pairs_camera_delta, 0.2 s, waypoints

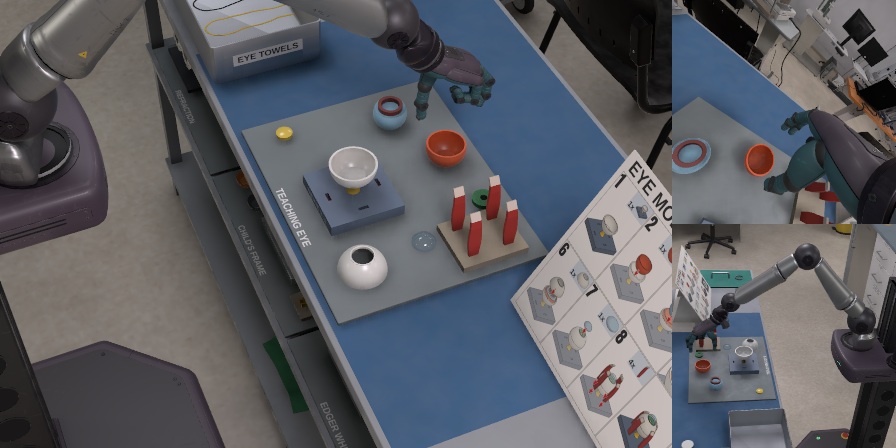R 178 -189 1727, 0 67 75, 92 -29 26, 81, tips 15 -1 124, 24 95 126, 6 96 125, -10 40 66, -21 39 60. Base. Camera 1295, -1 -66 -75

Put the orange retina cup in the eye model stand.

position x=+0 y=+26 z=+29 rotation rx=+0.0 ry=+0.1 rz=-0.1 grip=+1 thumb thumb_x=+0 thumb_y=-1 thumb_z=+0 index index_x=+0 index_y=+1 index_z=+0 middle middle_x=+0 middle_y=-1 middle_z=+0 ring ring_x=+0 ring_y=+0 ring_z=+0 little little_x=+0 little_y=+1 little_z=+0
